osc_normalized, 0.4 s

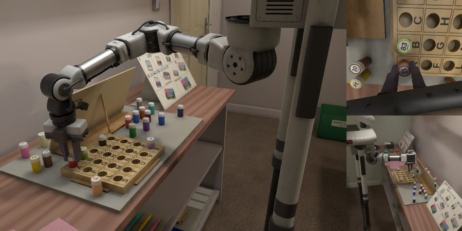R 718 139 68, 1 -7 -100, -99 -14 0, 25. Base. Camera 188 767 525, 29 -87 -39, -95 -31 -1

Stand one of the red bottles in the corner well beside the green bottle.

[0.000, 0.000, -0.008, 0.000, 0.000, 0.000, 0.34, 0.000, 0.000, 0.000]
